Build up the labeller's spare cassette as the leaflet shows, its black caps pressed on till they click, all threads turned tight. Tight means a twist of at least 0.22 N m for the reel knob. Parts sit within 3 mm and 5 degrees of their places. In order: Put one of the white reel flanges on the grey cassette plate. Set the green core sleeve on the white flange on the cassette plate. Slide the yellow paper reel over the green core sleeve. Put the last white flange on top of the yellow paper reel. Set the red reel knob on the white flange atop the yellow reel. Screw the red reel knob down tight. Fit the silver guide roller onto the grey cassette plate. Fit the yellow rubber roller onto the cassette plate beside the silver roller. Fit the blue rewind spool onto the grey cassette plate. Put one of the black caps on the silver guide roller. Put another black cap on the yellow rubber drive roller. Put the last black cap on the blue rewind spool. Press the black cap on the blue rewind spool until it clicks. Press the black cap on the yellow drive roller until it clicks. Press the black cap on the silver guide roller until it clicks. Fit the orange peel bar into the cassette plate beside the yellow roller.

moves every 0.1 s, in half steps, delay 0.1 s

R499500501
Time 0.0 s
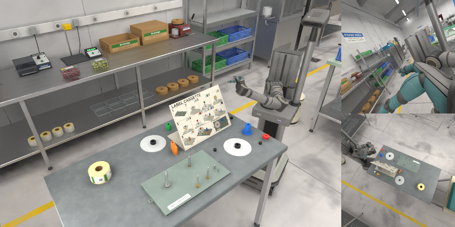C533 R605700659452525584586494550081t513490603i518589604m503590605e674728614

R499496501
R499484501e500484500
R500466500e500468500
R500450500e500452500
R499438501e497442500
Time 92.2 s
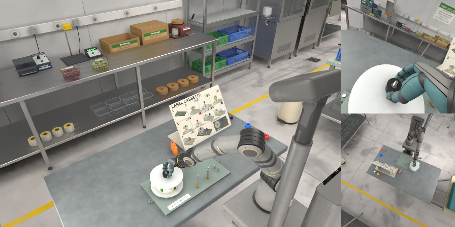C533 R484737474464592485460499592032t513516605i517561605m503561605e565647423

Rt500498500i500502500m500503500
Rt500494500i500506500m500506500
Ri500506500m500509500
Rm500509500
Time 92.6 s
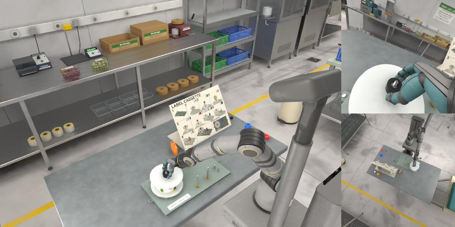C533 R484737474464592485460499592040t513512605i517565605m503565605e565647423

Rt500499500m500507500
hold
hold
Rm500500501
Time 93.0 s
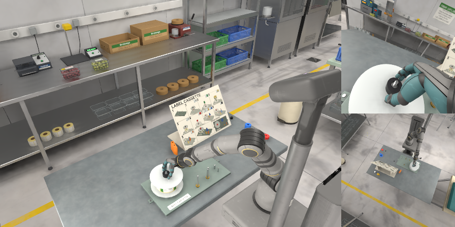C533 R484737474464592485460499592048t513510605i517568605m503572605e565647423

R503496503m500499501
R504494504
R509482508m500498500
R515470514m500497500
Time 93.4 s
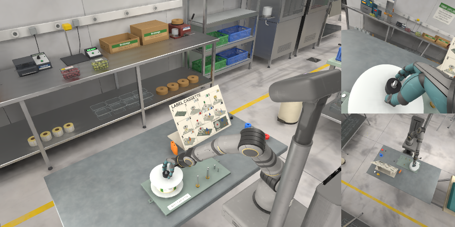C533 R484736474464592485460499592047t513510605i517568605m503572606e565647423

R529458533500502497500
R543456557501504496500t500499500i500501500m500499500
R559470586501508493500
R569486607501510493500
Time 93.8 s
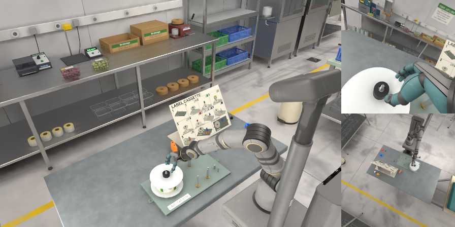C533 R489730481465593486461499592046t513510605i517569605m504569606e570644425

R577500617503510491500
R583506619503510491500t500499500i500501500m500501500
R587510615503510491500
R592510612503512491500
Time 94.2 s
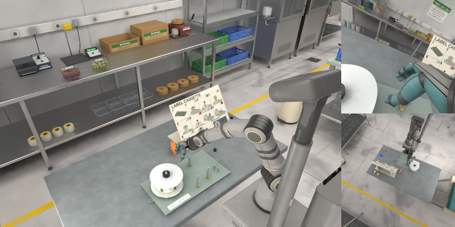C533 R502730500469595489466500594048t513509605i517570605m504570606e574641435

R598510609503512491500
R602512607503510491500t500499500i500501500
R606512603503510491500
R609510600503510491500t500499500m500501500
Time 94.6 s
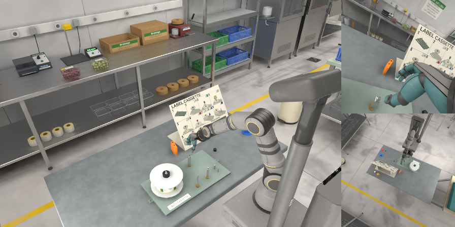C533 R519732519473596493472500596049t513509605i517570605m504570606e578641446

R613510596503512491500
R616510590503512491500t500499500i500501500
R620512586503510491500
R621512581503510491500t500499500m500501500
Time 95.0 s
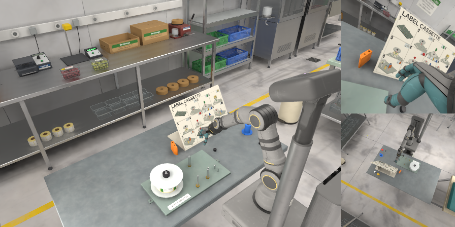C533 R538734535478597496479500598050t513508605i517571605m503571605e584642454

R625510577503510491500
R627510573500510492500t500499500i500501500
R629510570500510492500
R632512564500510492500t500499500m500501500
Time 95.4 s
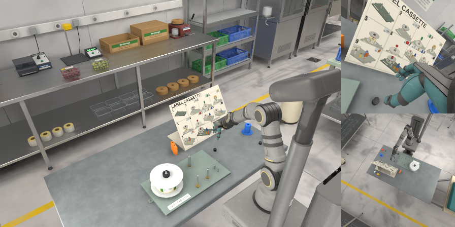C533 R560736548483598497484500599052t513507605i517572605m503572605e591643462

R632512559503510491500
R634510553503510491500t500499500i500501500
R636510549503510491500
R637510544501510490500t500499500m500501500
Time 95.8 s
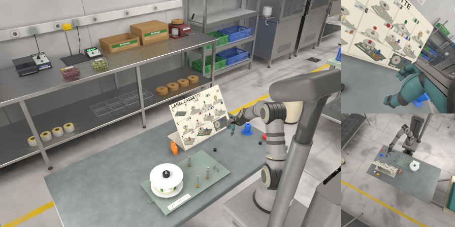C533 R583738558488599499490500599053t513507605i517572605m503572605e599646468

R640510539501510490500
R640512533500510492500t500499500i500501500
R639516527500510492500
R638524523500510492500
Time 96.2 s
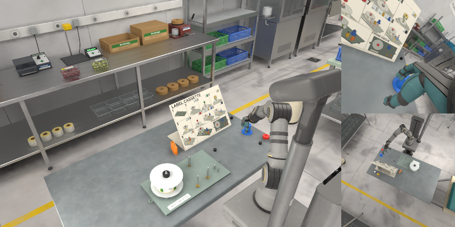C533 R607740565493600500496500600055t513506605i518573605m503573605e608650473

R634534519500510492500
R625544513500510492500
R608548508501508493500
R592548504501506493500
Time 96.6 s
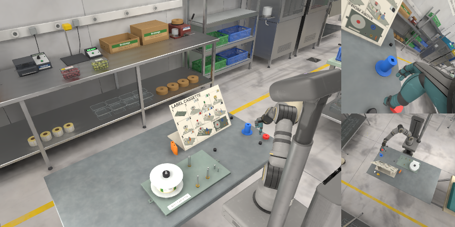C533 R630746568497600499501501600055t513506605i518574605m503573605e617656477

R567538502501504496500
R542526502500504497500
R521512501
hold
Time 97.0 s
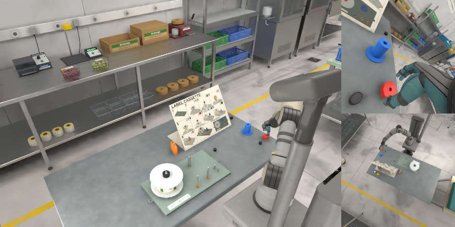C533 R642752568500600500504500600055t513506605i518574605m503573605e623662479

hold
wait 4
R496498499
hold
hold
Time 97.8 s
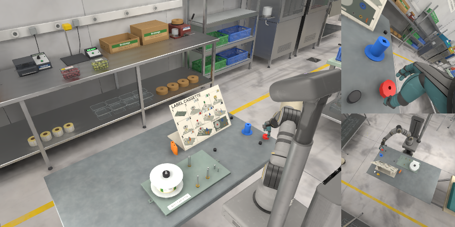C533 R642752568500600500504500600055t513506605i518574605m503573605e624662480

hold
R499500501
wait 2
R500506500
R500512500
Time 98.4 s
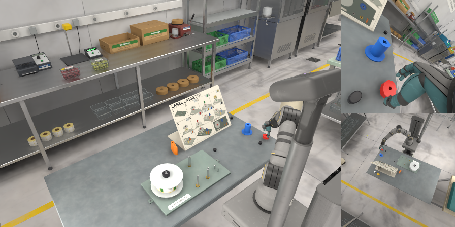C533 R642752568500600500504500600055t513506605i518574605m503573605e624662480

R500522500
R500528500
R500528500
R500522500
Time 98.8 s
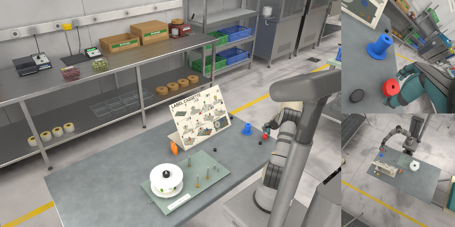C533 R642756568500600500504500600055t513506605i518574605m503573605e625664480

R497512500
R497506500
hold
Rt500501500i500498500m500497500
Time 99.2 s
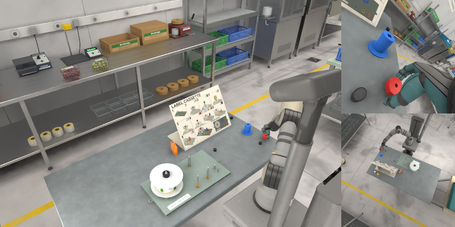C533 R642759568500600500504500600055t513506605i518574605m503573605e625665481

Rt500507500i500492500m500492500
Rt500510500i500488500m500488500
Rt500510500i500488500m500489500
Rt500508500i500495500m500495500
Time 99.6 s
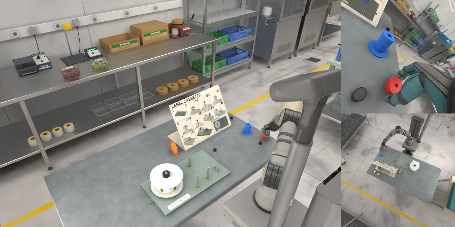C533 R642759568500600500504500600039t513512605i517565605m503564606e625665481

Rt500499500i500499500m500499500
Rt500507499i500496499m500498499
Rt501514497i500491498m500495498
R500498500t501519495i500488497m500493497
R500492500t501518496m500494498
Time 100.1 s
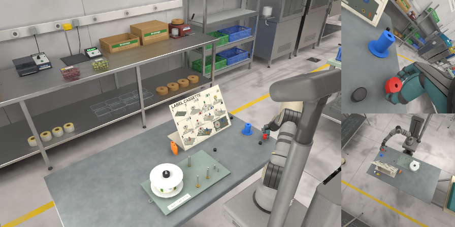C533 R642759568500600500504500600035t513515605i518562605m503562605e625665481

R500480500t501519495i499486497m500492498
R499462501
R497446500
R499444501
